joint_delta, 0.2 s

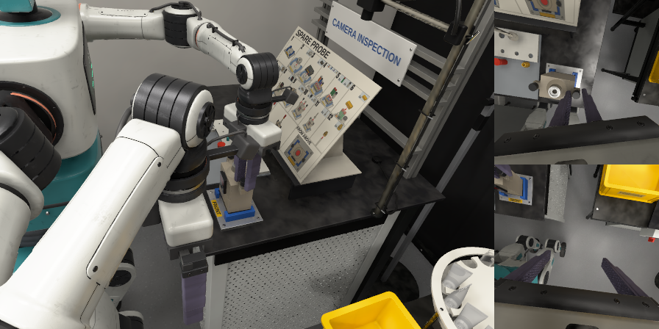R joints 108 97 -80 143 -68 109 -131, 230 -350 224, 0 0 -100, 0 -100 0, 128. L joints 91 -8 -88 73 90 -93 98, 423 -112 143, 0 0 -100, 29 -96 0, 26. Torso joints 357. Base. Camera 179 -633 653, 33 70 -63, 93 -35 9

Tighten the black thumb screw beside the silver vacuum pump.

R497502496502494496498500 L499501496499500503788500 T503 B500500500
